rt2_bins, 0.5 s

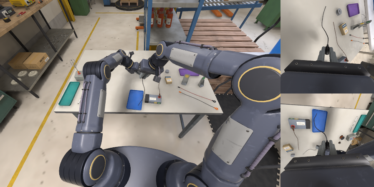R 504 59 278, 20 44 -88, -29 88 38, 13. L 703 94 103, 17 -61 -78, -36 -77 52, 14. Camera 47 11 738, 59 8 -80, 14 -99 0

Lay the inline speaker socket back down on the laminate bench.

0 74 102 86 123 140 139 254 133 112 111 192 124 105 255
